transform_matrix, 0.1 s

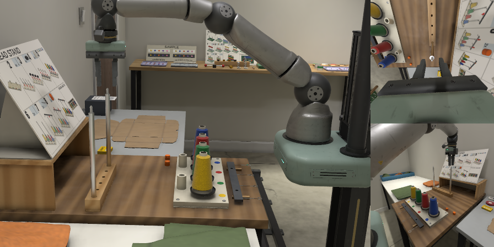R 686 128 1100, -1 0 -100, 100 7 -1, 34. Camera 442 1478 1353, 1 -96 -27, -100 -1 2
matrix: -0.065 0.998 -0.007 0.686 0.998 0.065 0.001 0.128 0.001 -0.007 -1.000 1.100; gripper: 0.034

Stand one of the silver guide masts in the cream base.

matrix: -0.065 0.998 -0.006 0.686 0.998 0.065 0.001 0.129 0.002 -0.006 -1.000 1.079
